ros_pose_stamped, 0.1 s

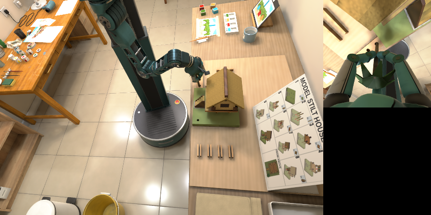R 242 329 120, -8 14 -99, 6 -99 -14, 6, tips 0 -11 152, 7 4 151, -12 7 152. Base. Camera 936 177 975, -55 -8 -83, 17 96 -20
pose: {position: {x: 0.2420, y: 0.3292, z: 0.1196}, orientation: {x: -0.996, y: -0.034, z: 0.036, w: 0.071}}
gripper: {position: 0.0056}
thumb: {thumb_x: 0.0000, thumb_y: -0.0114, thumb_z: 0.1523}
index: {index_x: 0.0070, index_y: 0.0040, index_z: 0.1514}
middle: {middle_x: -0.0119, middle_y: 0.0069, middle_z: 0.1517}
base: {forward: 0.0000, left: 0.0000, turn_left: 0.000}

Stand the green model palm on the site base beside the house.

pose: {position: {x: 0.2391, y: 0.3338, z: 0.1202}, orientation: {x: -0.998, y: -0.034, z: 0.025, w: 0.048}}
gripper: {position: 0.0000}
thumb: {thumb_x: 0.0000, thumb_y: -0.0003, thumb_z: 0.1467}
index: {index_x: -0.0047, index_y: -0.0028, index_z: 0.1437}
middle: {middle_x: 0.0001, middle_y: -0.0021, middle_z: 0.1438}
base: {forward: 0.0001, left: 0.0000, turn_left: 0.000}
